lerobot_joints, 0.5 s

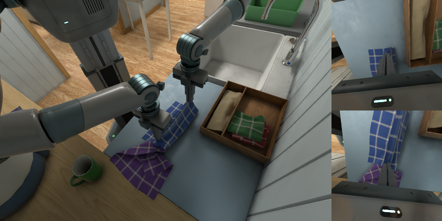R joints 74 15 -102 103 -110 78 -21, 499 13 92, 0 1 -100, 92 39 1, 2. L joints 62 49 -92 127 61 -83 12, 431 225 93, 1 0 -100, 92 38 1, 2. Torso joints 881. Base. Camera 802 -78 669, -54 25 -81, 55 83 -11
{"right_j1.pos": 74.0, "right_j2.pos": 14.8, "right_j3.pos": -102.3, "right_j4.pos": 103.2, "right_j5.pos": -109.7, "right_j6.pos": 77.8, "right_j7.pos": -20.7, "right_grip.pos": 2, "left_j1.pos": 62.0, "left_j2.pos": 49.5, "left_j3.pos": -92.1, "left_j4.pos": 126.8, "left_j5.pos": 60.6, "left_j6.pos": -82.8, "left_j7.pos": 12.2, "left_grip.pos": 2, "t1.pos": 880.5, "forward.pos": 0.0, "left.pos": 0.0, "turn_left.pos": 0.0}

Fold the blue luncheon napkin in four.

{"right_j1.pos": 70.9, "right_j2.pos": 16.8, "right_j3.pos": -105.9, "right_j4.pos": 109.0, "right_j5.pos": -115.1, "right_j6.pos": 76.5, "right_j7.pos": -15.0, "right_grip.pos": 2, "left_j1.pos": 56.5, "left_j2.pos": 47.5, "left_j3.pos": -94.7, "left_j4.pos": 130.0, "left_j5.pos": 53.0, "left_j6.pos": -83.1, "left_j7.pos": 18.4, "left_grip.pos": 4, "t1.pos": 879.9, "forward.pos": 0.0, "left.pos": 0.0, "turn_left.pos": 0.0}
